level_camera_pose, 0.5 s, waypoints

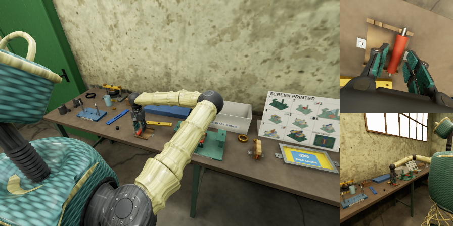R -238 718 854, -1 100 -1, -93 0 37, 43. Base. Camera 762, -2 57 82, 100 4 0
R441680464499600499407500537043 B500500500

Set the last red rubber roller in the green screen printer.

R441684464499600499407500537043
